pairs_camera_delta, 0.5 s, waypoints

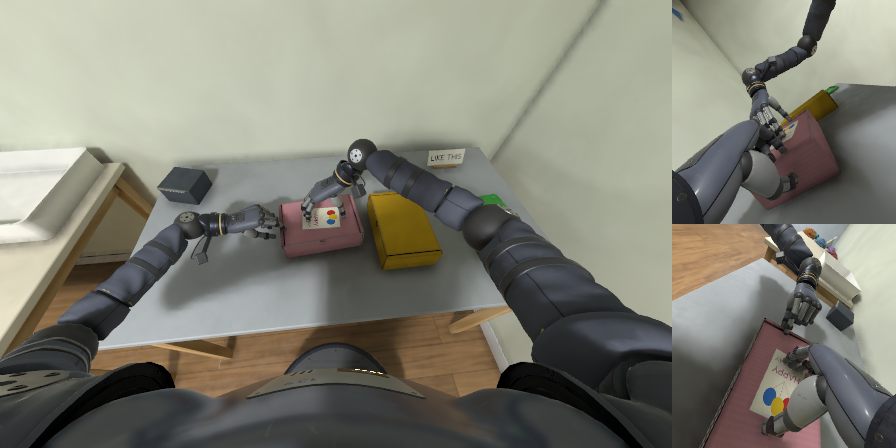R -32 -23 678, 4 65 76, -100 6 1, 88, tips 15 -5 124, 21 99 125, 7 97 125, -13 99 122, -27 96 107. L -177 24 673, 60 32 73, -76 51 40, 18, tips 15 -24 124, 15 -71 126, 7 -43 74, -10 -40 66, -21 -39 60. Base. Head 0 55. Camera 1393, 0 -58 -82

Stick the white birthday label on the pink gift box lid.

R: position x=+67 y=-13 z=+17 rotation rx=-0.3 ry=+0.9 rz=-0.4 grip=+6 thumb thumb_x=+0 thumb_y=+0 thumb_z=+0 index index_x=+0 index_y=+0 index_z=+0 middle middle_x=-4 middle_y=+11 middle_z=+1 ring ring_x=+0 ring_y=+0 ring_z=+0 little little_x=+0 little_y=+3 little_z=-1 | L: position x=+1 y=+3 z=+5 rotation rx=-0.5 ry=-0.3 rz=+0.5 grip=-15 thumb thumb_x=+0 thumb_y=+0 thumb_z=+0 index index_x=+2 index_y=+8 index_z=-2 middle middle_x=+0 middle_y=+0 middle_z=+0 ring ring_x=+0 ring_y=+0 ring_z=+0 little little_x=+0 little_y=+0 little_z=+0 | base forward=+0 left=+0 turn_left=+0.0
